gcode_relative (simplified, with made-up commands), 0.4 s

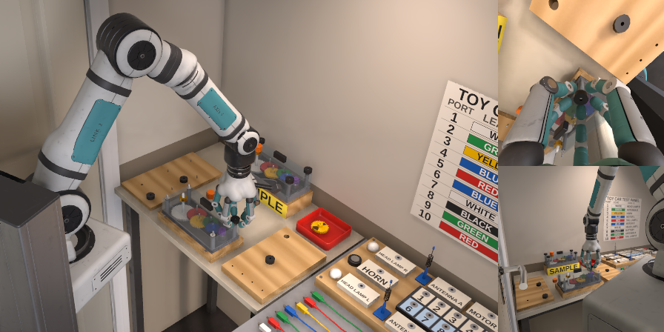R 472 -209 893, 0 0 -100, -79 61 0, 32, tips 0 -24 146, 23 -7 146, 14 19 146, -14 19 147, -23 -7 146. Base. Camera -640 -737 1928, 75 34 -58, 45 -89 7

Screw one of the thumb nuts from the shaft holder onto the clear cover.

G91 G1 X0.2 Y-0.3 Z-0.4 A0.0 B0.1 C-2.0 S22.5
M100 (thumb) 0.0 3.4 0.0
M100 (index) -3.4 1.3 -0.3
M100 (middle) -3.3 -4.2 0.4
M100 (ring) 3.0 -4.2 -0.1
M100 (little) 3.7 1.0 0.1
